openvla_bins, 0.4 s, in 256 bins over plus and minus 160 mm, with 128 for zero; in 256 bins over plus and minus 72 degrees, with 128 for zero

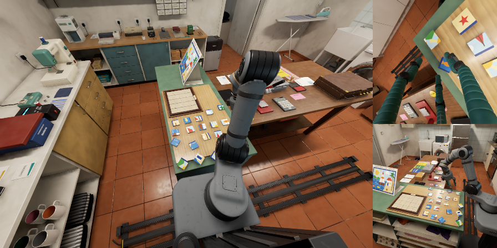R 330 17 753, 28 78 57, -93 36 -4, 70. Base. Head -10 52. Camera 697, 0 -61 -79

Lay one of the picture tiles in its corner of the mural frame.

128 129 140 126 130 126 140 128 128 128 128 128
